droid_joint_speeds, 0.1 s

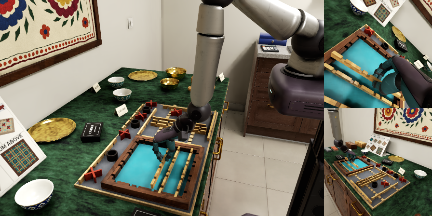R joints -30 66 -1 110 33 -33 -5, 478 183 74, 0 -2 -100, 100 1 0, 3, tips 15 37 124, 24 55 125, 7 55 125, -10 43 56, -21 40 55. Torso joints 892. Base. Camera 256 861 643, 28 -84 -46, -95 -32 -1

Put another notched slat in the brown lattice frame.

[0.01, 0.04, 0.00, -0.03, -0.02, -0.01, 0.01, 1.00, 0.000, 0.000, 0.000, 0.000, 0.000, 0.000, 0.000, 0.000, 0.000, 0.000, 0.000, 0.000, 0.000, 0.000, 0.000, 0.001, 0.000, 0.000, 0.00]
